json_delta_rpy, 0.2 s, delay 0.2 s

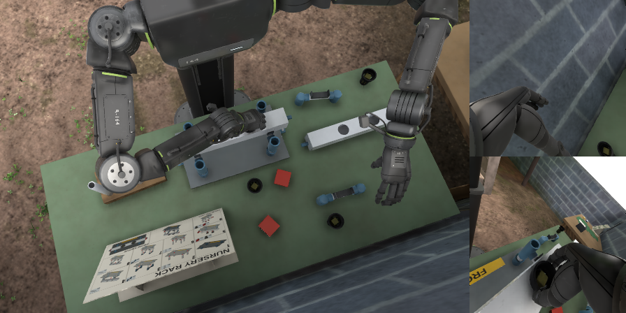R 243 59 187, 2 0 -100, -27 96 0, 45, tips 13 11 104, 17 70 105, 3 69 105, -11 64 103, -24 65 91. L 552 279 402, 24 -9 -97, -91 33 -26, 81, tips 13 10 104, 17 -84 106, 3 -88 106, -11 -89 102, -24 -87 86. Base. Camera 578 -92 1215, -23 7 -97, 30 95 0

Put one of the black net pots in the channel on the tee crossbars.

{"right": {"position": {"x": 0.7, "y": -0.6, "z": 2.5}, "grip": 0.60, "thumb": {"thumb_x": 1.0, "thumb_y": -1.1, "thumb_z": 0.0}, "index": {"index_x": 0.1, "index_y": 3.2, "index_z": 0.1}, "middle": {"middle_x": -0.1, "middle_y": 3.2, "middle_z": 0.2}, "ring": {"ring_x": 0.0, "ring_y": 1.5, "ring_z": 0.0}, "little": {"little_x": 0.0, "little_y": 2.2, "little_z": 0.0}}}
